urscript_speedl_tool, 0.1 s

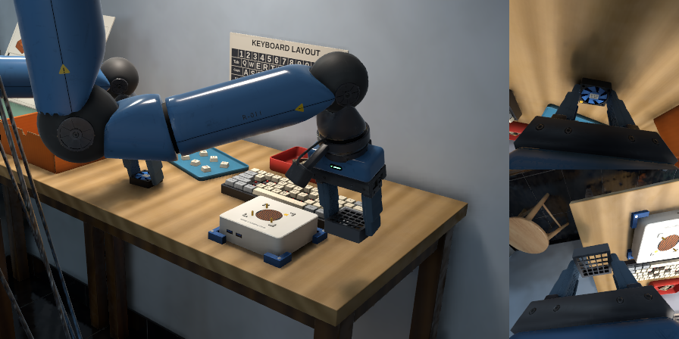R 153 385 824, 19 95 25, -79 0 62, 58. L -210 472 1192, 15 95 27, -87 0 49, 49. Base. Camera 491, 1 36 93, 100 -3 0

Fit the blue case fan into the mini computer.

speedl(in_tool([0.000, 0.000, 0.000, 0.00, 0.00, 0.00]), a=5) # right
rq_move(138) # right
speedl(in_tool([-0.005, 0.000, -0.013, 0.00, 0.00, 0.00]), a=5) # left
rq_move(160) # left
set_base([0.000, 0.000, 0.00])
